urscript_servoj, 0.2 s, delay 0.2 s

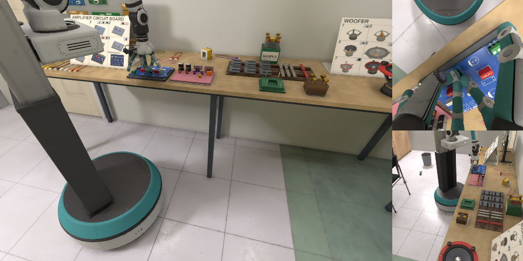R joints -10 34 133 0 13 -25, 413 63 832, 0 0 -100, 82 57 0, 2, tips 0 -8 147, 97 -31 141, 6 8 147, -6 7 147, -98 -31 140. Torso joints 732. Base. Camera -81 -889 1239, 52 58 -63, 74 -67 -1
servoj([-0.1728, 0.5921, 2.3257, 0.0070, 0.2227, -0.4402])
rq_move(251)
set_thumb([0.000, -0.008, 0.147])
set_index([0.097, -0.031, 0.141])
set_middle([0.006, 0.008, 0.147])
set_ring([-0.006, 0.007, 0.147])
set_little([-0.098, -0.031, 0.140])
set_torso([0.732])
set_base([0.000, 0.000, 0.0000])

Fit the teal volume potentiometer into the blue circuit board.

servoj([-0.1723, 0.5978, 2.3242, 0.0072, 0.2186, -0.4408])
rq_move(255)
set_thumb([0.000, -0.005, 0.145])
set_index([0.098, -0.032, 0.140])
set_middle([0.004, 0.005, 0.145])
set_ring([-0.003, 0.005, 0.145])
set_little([-0.098, -0.032, 0.140])
